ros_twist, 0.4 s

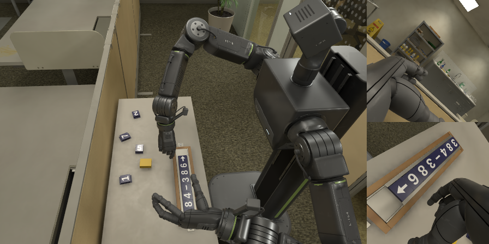R 471 0 70, 6 -32 -95, -10 94 -33, 40, tips 13 3 104, 12 75 106, 5 37 62, -8 34 55, -18 33 50. L 478 312 339, 45 -89 3, -89 -45 -5, 81, tips 13 10 103, 18 -89 104, 3 -89 105, -11 -90 102, -24 -88 86. Base. Camera 510 568 829, -11 -68 -73, -99 11 4

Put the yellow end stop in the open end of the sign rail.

right_twist: {linear: {x: 0.066, y: 0.000, z: 0.001}, angular: {x: 0.22, y: 0.22, z: -1.23}}
right_gripper: {position: 0.040}
right_thumb: {thumb_x: 0.000, thumb_y: 0.000, thumb_z: 0.000}
right_index: {index_x: 0.000, index_y: 0.000, index_z: 0.000}
right_middle: {middle_x: 0.000, middle_y: 0.000, middle_z: 0.000}
right_ring: {ring_x: 0.000, ring_y: 0.000, ring_z: 0.000}
right_little: {little_x: 0.000, little_y: 0.000, little_z: 0.000}
left_twist: {linear: {x: 0.000, y: 0.000, z: 0.000}, angular: {x: 0.00, y: 0.00, z: 0.00}}
left_gripper: {position: 0.081}
left_thumb: {thumb_x: 0.000, thumb_y: 0.000, thumb_z: 0.000}
left_index: {index_x: 0.000, index_y: 0.000, index_z: 0.000}
left_middle: {middle_x: 0.000, middle_y: 0.000, middle_z: 0.000}
left_ring: {ring_x: 0.000, ring_y: 0.000, ring_z: 0.000}
left_little: {little_x: 0.000, little_y: 0.000, little_z: 0.000}
cmd_vel: {linear: {x: 0.000, y: 0.000}, angular: {z: 0.000}}
